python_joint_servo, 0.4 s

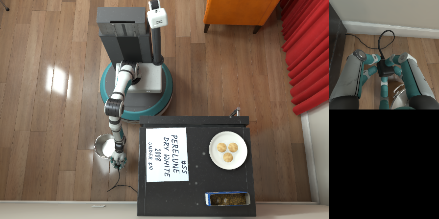R joints 10 55 111 4 -30 129, 666 -111 251, 66 -15 -73, -63 -64 -44, 37, tips 0 -28 144, 16 -6 140, 18 23 144, -13 19 142, -24 -9 143. Torso joints 186. Camera 775 239 2324, -26 0 -97, 0 100 0
arm.servo_j([0.168, 0.968, 1.940, 0.068, -0.518, 2.254])
arm.gripper.move(0.037)
arm.move_thumb(0.000, -0.028, 0.144)
arm.move_index(0.016, -0.006, 0.140)
arm.move_middle(0.018, 0.023, 0.144)
arm.move_ring(-0.013, 0.019, 0.142)
arm.move_little(-0.024, -0.009, 0.143)
torso.move(0.186)

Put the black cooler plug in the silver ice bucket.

arm.servo_j([0.282, 0.774, 2.115, 0.057, -0.381, 2.369])
arm.gripper.move(0.022)
arm.move_thumb(0.000, -0.014, 0.138)
arm.move_index(0.004, -0.002, 0.132)
arm.move_middle(0.004, 0.005, 0.133)
arm.move_ring(-0.004, 0.009, 0.135)
arm.move_little(-0.007, -0.002, 0.133)
